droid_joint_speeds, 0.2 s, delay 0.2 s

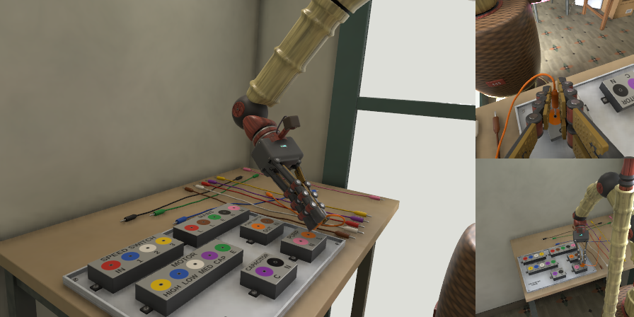R joints -13 29 26 89 19 86 14, 398 177 80, -78 16 -60, 20 98 0, 9. Torso joints 139. Camera 107 737 316, 65 -73 -22, -74 -67 6

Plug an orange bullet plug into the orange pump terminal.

[0.00, 0.04, 0.01, -0.02, 0.00, -0.03, -0.01, 1.00, 0.000]
